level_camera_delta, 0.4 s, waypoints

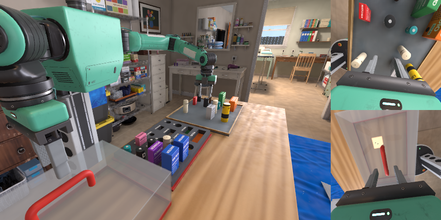R -203 199 226, 0 100 0, -85 0 53, 46. L 235 295 926, 0 100 0, 90 0 -44, 50. Camera 608, 0 39 92, 100 1 0

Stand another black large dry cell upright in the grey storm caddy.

R500500500 L540529598500498500500
